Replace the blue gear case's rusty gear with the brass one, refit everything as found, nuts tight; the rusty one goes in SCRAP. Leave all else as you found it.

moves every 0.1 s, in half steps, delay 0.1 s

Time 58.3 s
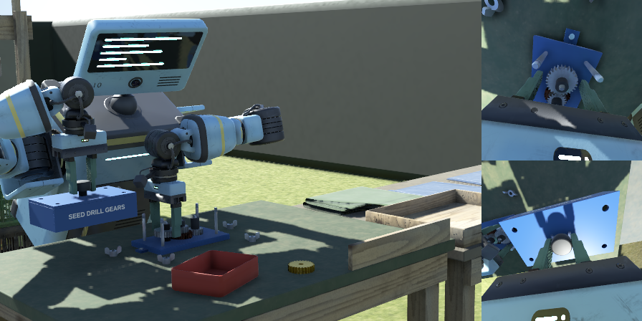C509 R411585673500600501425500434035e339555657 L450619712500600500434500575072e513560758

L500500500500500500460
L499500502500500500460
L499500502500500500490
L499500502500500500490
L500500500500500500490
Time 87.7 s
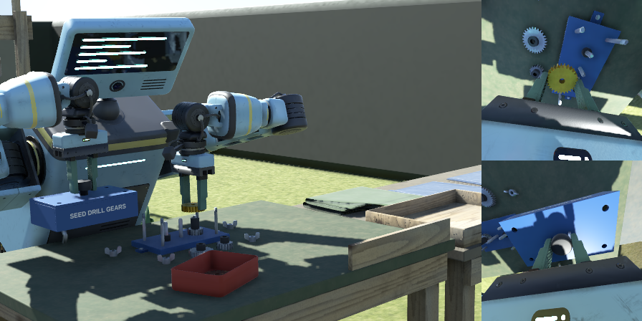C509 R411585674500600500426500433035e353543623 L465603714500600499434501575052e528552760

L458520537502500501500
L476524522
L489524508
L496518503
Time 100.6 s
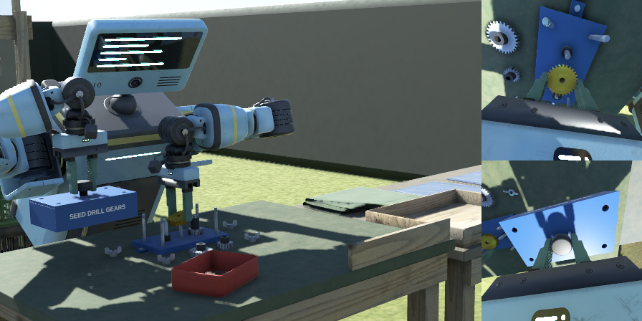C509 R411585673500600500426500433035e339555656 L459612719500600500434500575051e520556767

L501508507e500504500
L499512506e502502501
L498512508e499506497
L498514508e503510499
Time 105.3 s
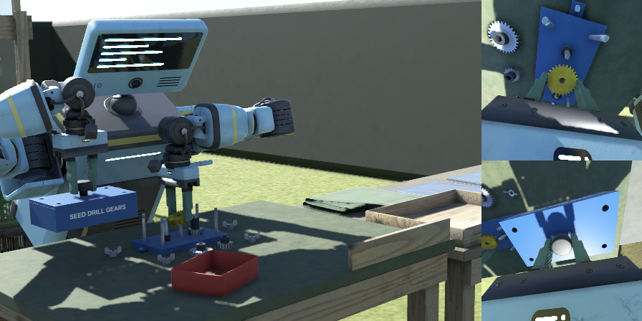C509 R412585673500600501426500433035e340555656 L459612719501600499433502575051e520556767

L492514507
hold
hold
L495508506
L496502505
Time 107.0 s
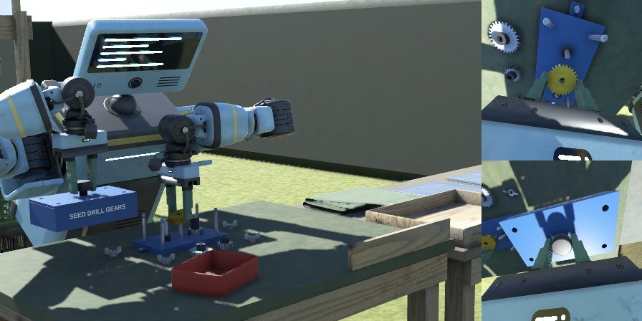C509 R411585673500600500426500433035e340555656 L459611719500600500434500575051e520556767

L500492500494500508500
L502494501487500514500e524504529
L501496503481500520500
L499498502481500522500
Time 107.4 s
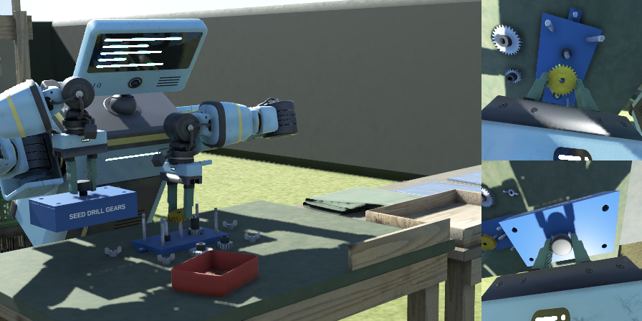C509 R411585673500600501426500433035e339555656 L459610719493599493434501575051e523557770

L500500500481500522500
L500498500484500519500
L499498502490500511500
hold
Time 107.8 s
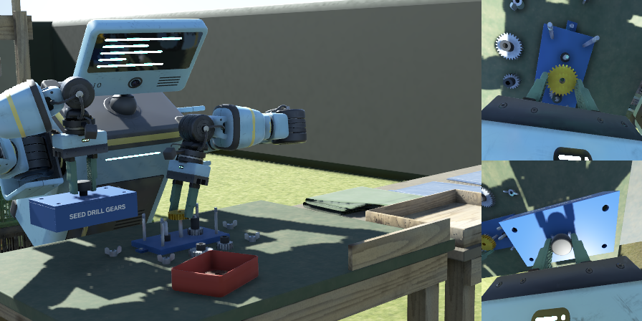C509 R411585673500600501426500433035e339555656 L459610719478596480434500575051e530563779

hold
hold
hold
L500500500
L501502498
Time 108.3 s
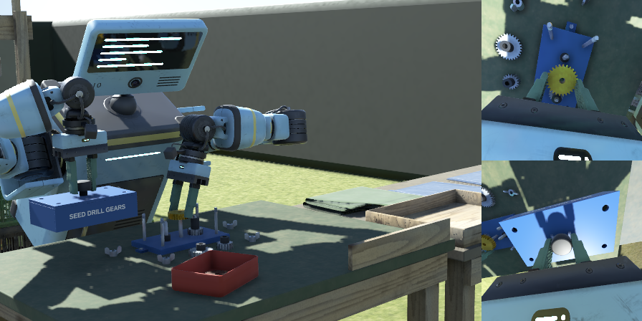C509 R411585673500600500426500433035e340555656 L459610719478595480434501575051e531564780

L499504497
hold
L500500500
hold
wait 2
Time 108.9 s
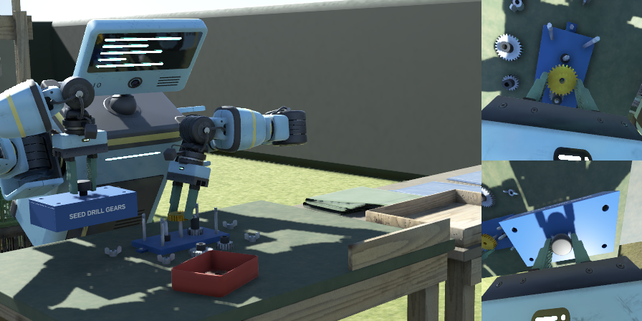C509 R411585674500600500426500433035e340555656 L459611719478595480434501575051e530564780

L501504503
L501506503
L501510503
L501512503
L501516503
L501518503
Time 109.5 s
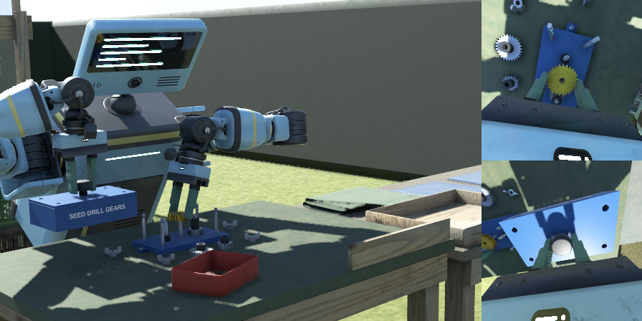C509 R411585674500600500426500433035e340555656 L459611719477595478433501575051e531565780

L501522503
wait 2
L501510503
L501498503
L503496504
L503496504
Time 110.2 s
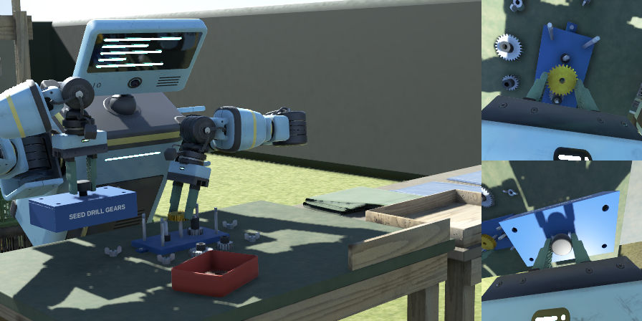C509 R411585673500600501426500433035e339555656 L459611719478595480433500575051e531565780

hold
L501498503
hold
hold
hold
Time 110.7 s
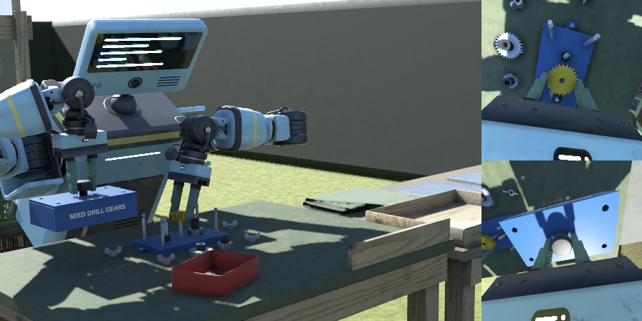C509 R411585673500600500426500433035e339555656 L459610719478595480434501575051e531564780

L500502500
L500504500
L500506500
L499506502
L500506500
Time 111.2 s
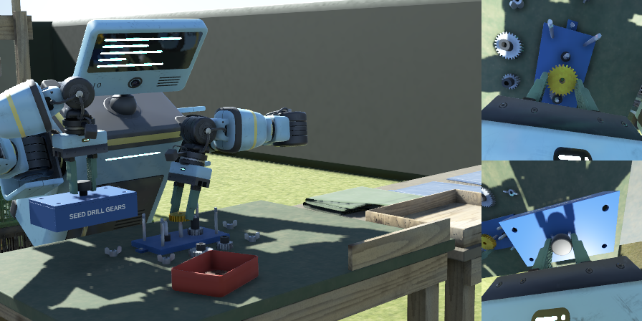C509 R411585673500600500426500433035e340555656 L459611719478595480434501575051e531565780

L500506500
hold
hold
hold
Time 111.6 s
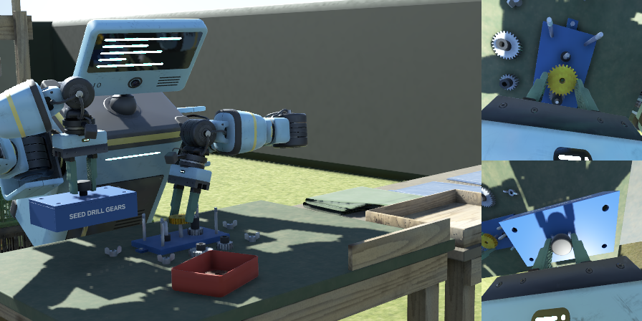C509 R411585673500600500426500433035e340555656 L459613719478595480434500575051e531566780

L502510501504500495500
L504522502509500491500
L505528503511500486500e484490474
L506530505516500481500e480486468
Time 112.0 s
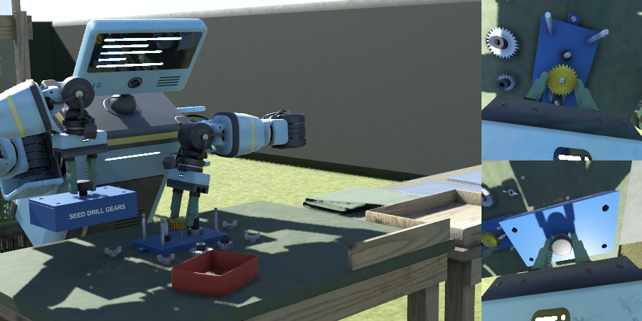C509 R411585673500600500426500433035e339555656 L459616719482597484434500575051e530566778

L508532506519500480500e475486464
L511534505519500478500e475492464
L512522508516498481500
L512516508511498486500
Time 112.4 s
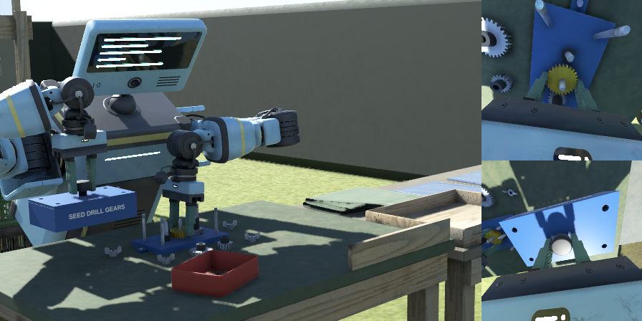C509 R411585673500600500426500433035e339555656 L459621720495600495434500575051e525564771

L512512508507500490500
hold
hold
L505506503504500495512
L502502501504500495517
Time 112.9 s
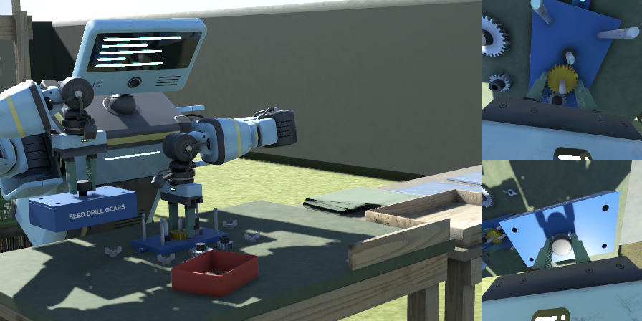C509 R411585673500600501426500433035e339555656 L459622720498600498434500575051e523563768

hold
L498498499
hold
L500498500
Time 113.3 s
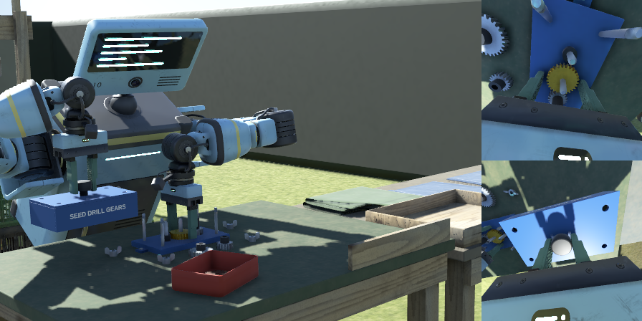C509 R411585674500600500426500433035e340555656 L460623720500600500434500575068e522563767

L500486500
L500470500
L500448500
L502432501
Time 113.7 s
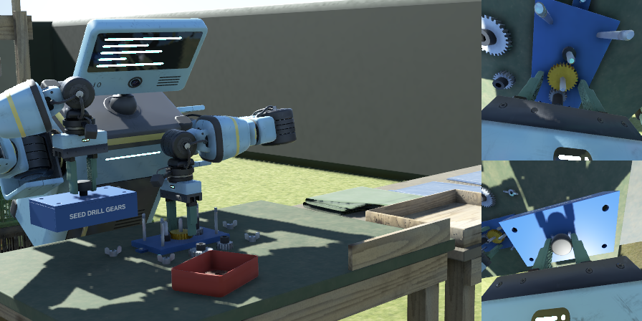C509 R411585673500600500426500433035e339555656 L460618720500600500434500575068e521560767

L505434498
L512448494500500500488e497470507
L528466483e505480513
L547484472
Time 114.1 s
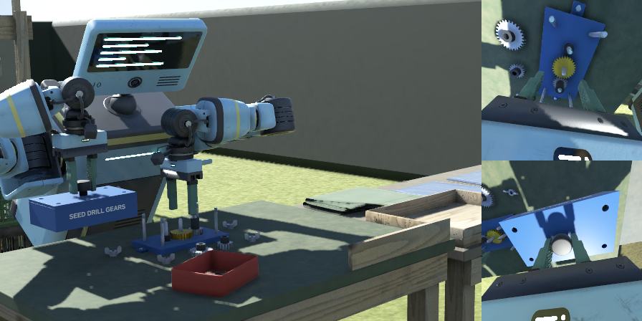C509 R411585673500600500426500433035e340555656 L462605718500600500434500575056e521553769

L566494461
L578500453
L575506454
L566514461e506510505
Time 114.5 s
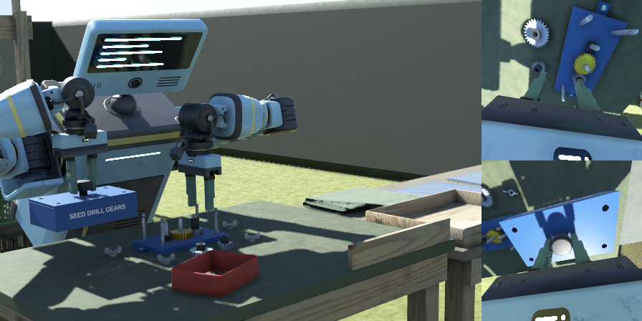C509 R411585673500600500426500433035e340555656 L474604711500600500434500575056e523555771

L549530473
L531540482
L513538491
L504528497
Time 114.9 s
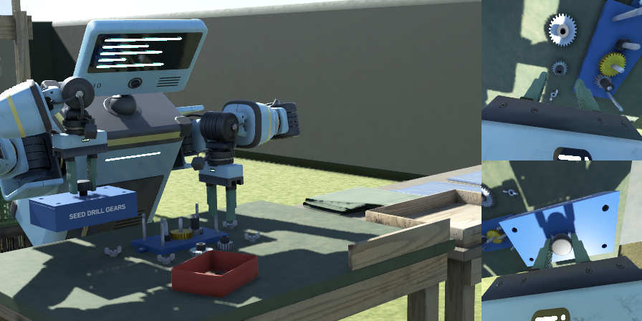C509 R411585673500600500426500433035e340555656 L486611704500600500434500575056e525560771

L500516500
L500508500
hold
hold
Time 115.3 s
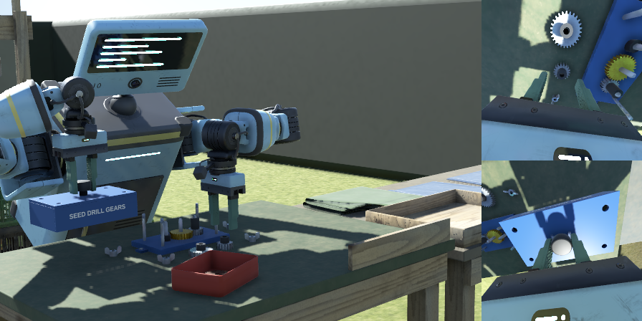C509 R411585674500600500426500433035e340555656 L486614703500600500434500575056e525562771

hold
L501512503
L501528503
L502542501
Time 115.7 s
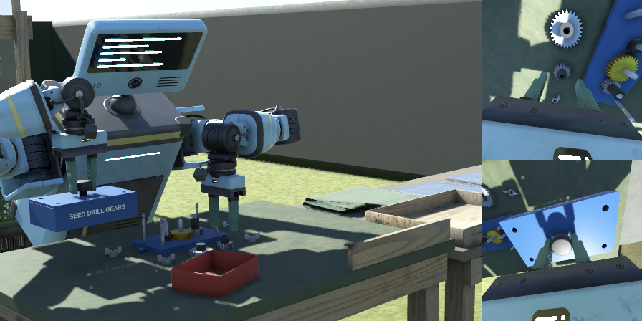C509 R411585674500600500426500433035e340555656 L486616704500600500434500575056e525562771

L502548501
L501542503e502512501
L499528502e500504500
L500514500e499506497
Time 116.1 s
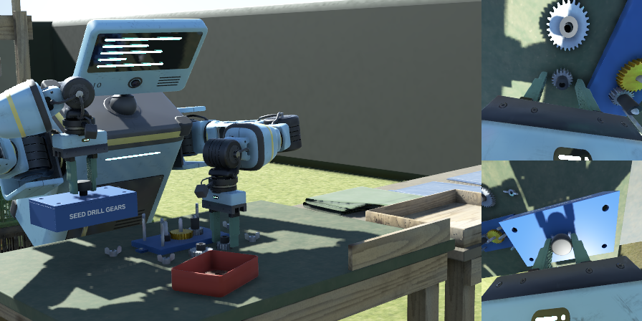C509 R411585674500600500426500433035e339555656 L486626704500600500434500575056e526567771

L500508500
hold
L500498500500500500460
L500500500500500500460
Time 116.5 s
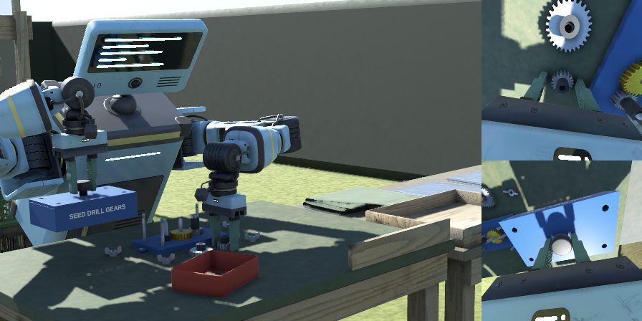C509 R411585673500600500426500433035e340555656 L486627704500600500434500575055e526568771

L500500500500500500460
L500500500500500500465
hold
hold
L500484500
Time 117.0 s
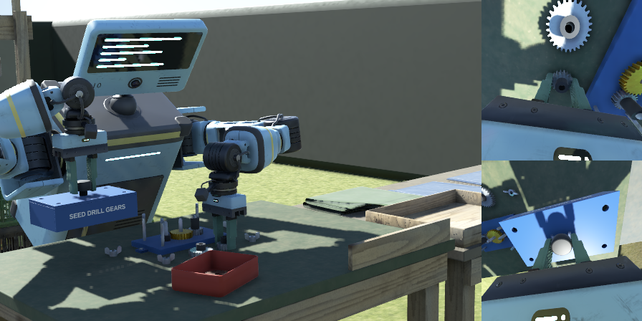C509 R411585674500600500426500433035e340555656 L486627704500600500434500575034e526568771

L498464499
L497436501
L494418504
L481416511
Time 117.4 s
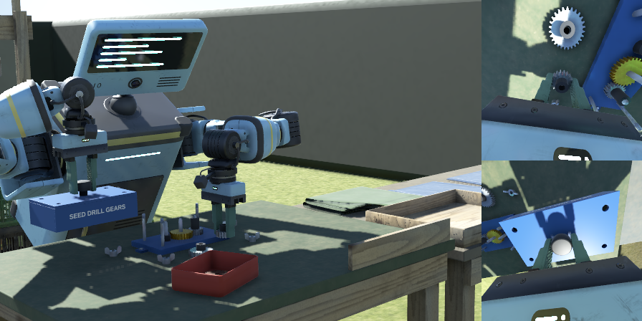C509 R411585673500600500426500433035e340555656 L486614704500600500434500575034e525562771

L467430517e492456503
L453456528
L439476535
L425492544
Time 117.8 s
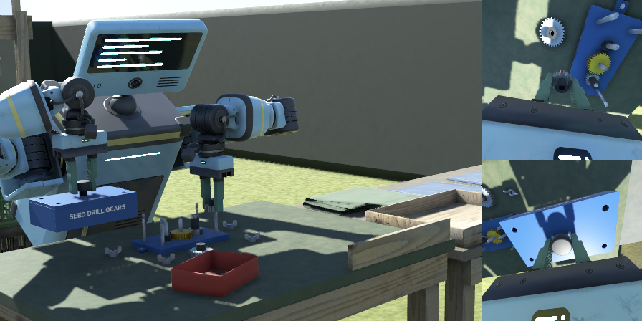C509 R411585673500600500426500433035e340555656 L476604709500600500434501575034e523555771

L417500547
L426508542e485492484
L444518533e488492488
L469526518e494504490
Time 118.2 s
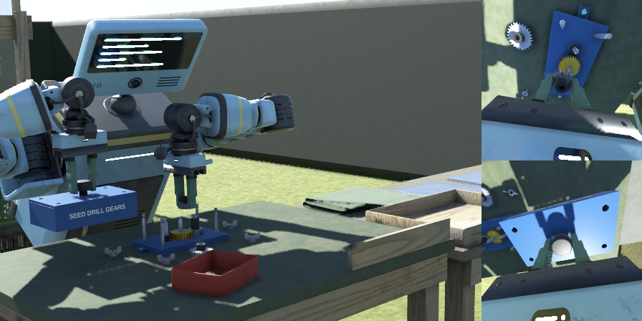C509 R411585673500600500426500433035e340555656 L462605718501600500434501575034e521554769

L488528507
L496520503
L499510502
hold
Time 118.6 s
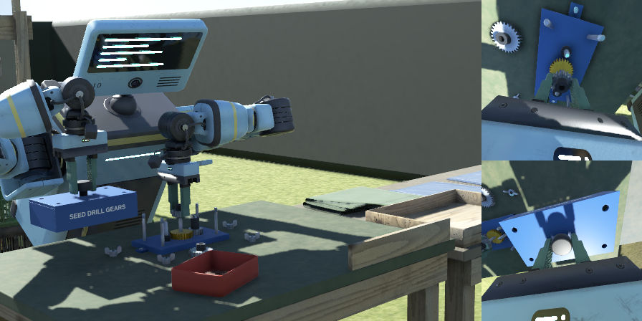C509 R411585673500600501426500433035e340555656 L459610719500600500434500575034e520555767

L500500500
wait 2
L502502501
L502504501
L499508502
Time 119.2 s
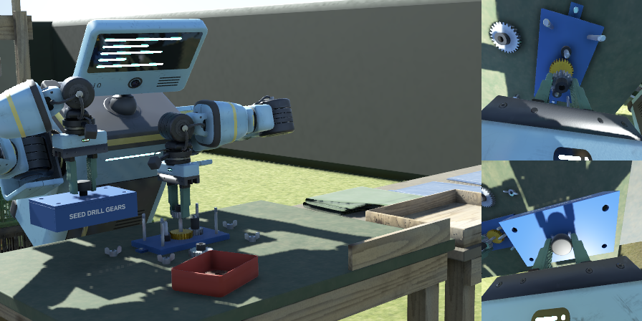C509 R411585673500600500426500433035e340555656 L459610719500600500434500575034e520556767

L499512502
L500514500
L500512500
hold
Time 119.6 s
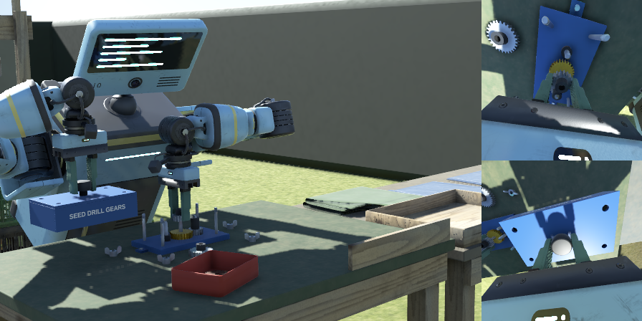C509 R411585673500600500426500433035e340555656 L459613719500600500434500575034e521558767

hold
hold
hold
L500510500
L500520500
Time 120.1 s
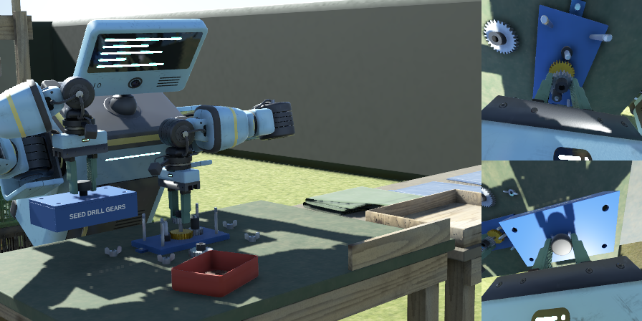C509 R411585673500600500426500433035e340555656 L459614719500600500434500575034e521558767

L500526500
L500524500
L500518500
L500510500
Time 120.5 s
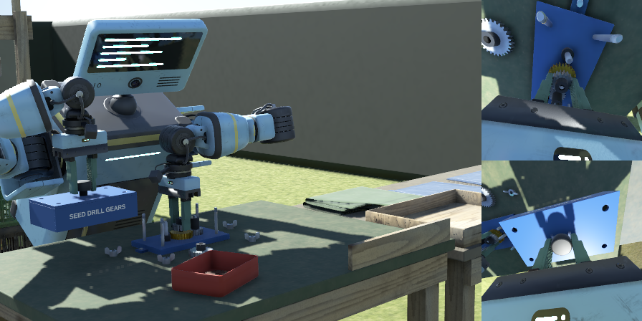C509 R411585673500600500426500433035e340555656 L459619719500600500434500575034e521561766

L500504500
L500504500
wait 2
L500502500500500500513
L500502500500500500518
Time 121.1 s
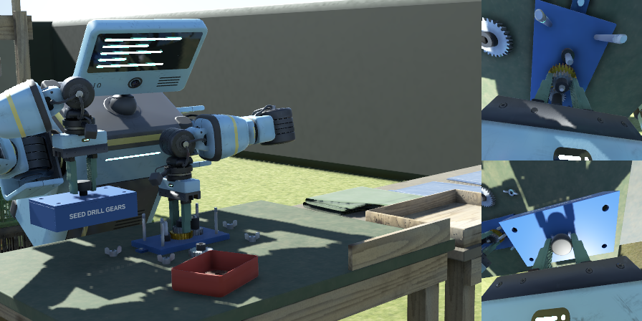C509 R411585674500600500426500433035e340555656 L459620719500600500434500575034e521561766

L500500500
L500496500
L500486500
L500472500
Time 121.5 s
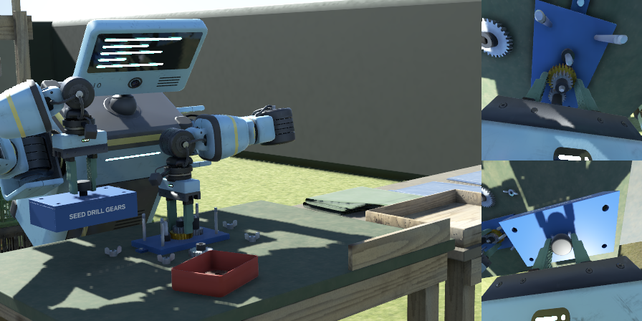C509 R411585673500600500426500433035e340555656 L459619719500600500434500575052e521561766

L500450500
L500436500500500500520e495460506
L504442491
L511458477
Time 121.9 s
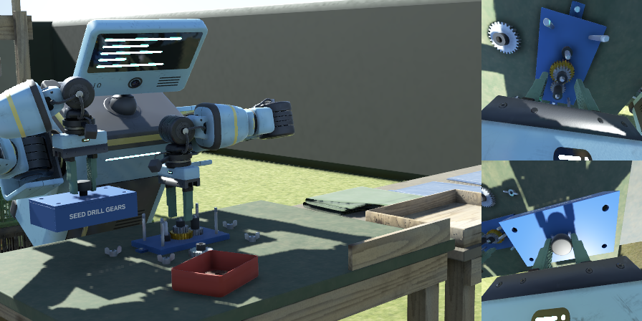C509 R411585674500600500426500433035e340555656 L459608719500600500434500575066e520554767

L521478457
L528490438
L535498424
L538500416e474502472
